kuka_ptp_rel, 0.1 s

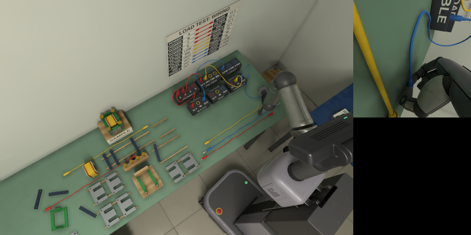R joints 108 26 -18 108 20 55 -48, 385 -476 2, -13 -71 -69, 98 -21 3, 2, tips 14 28 90, 16 48 91, 5 36 61, -8 34 54. Torso joints 796. Base. Camera 224 442 1329, 28 -28 -92, -68 -73 1

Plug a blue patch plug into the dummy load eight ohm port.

PTP_REL {A1 0.12, A2 0.15, A3 0.13, A4 -0.01, A5 0.05, A6 0.01, A7 -0.28}
GRIP(0.0)
SET_middle({middle_x 0.0, middle_y 0.1, middle_z -1.8})
